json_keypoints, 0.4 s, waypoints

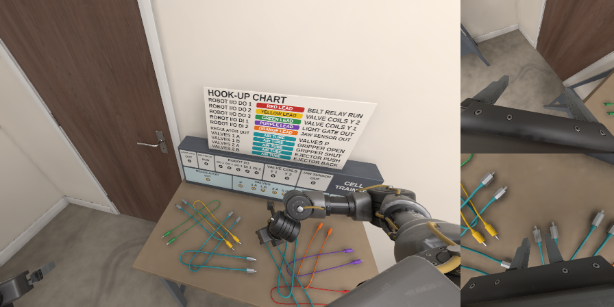R 411 -293 895, 34 0 -94, 0 -100 0, 30. L 492 431 1042, 68 10 -73, 15 -99 0, 110. Base. Head -22 40. Camera 129 -31 1626, 71 -28 -64, -37 -93 0
{"right": {"points": [370.0, -293.5, 1007.8, 410.7, -268.3, 894.9, 410.8, -318.6, 894.9]}, "left": {"points": [411.0, 419.7, 1129.7, 501.9, 367.0, 1042.5, 482.9, 495.6, 1042.1]}, "base": [0.0, 0.0, 0.000], "head": [-0.376, 0.698]}

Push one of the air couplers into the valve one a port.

{"right": {"points": [369.2, -293.4, 978.0, 410.2, -268.5, 865.1, 409.9, -318.8, 865.1]}, "left": {"points": [411.0, 419.2, 1129.7, 501.9, 366.6, 1042.6, 482.9, 495.2, 1042.1]}}
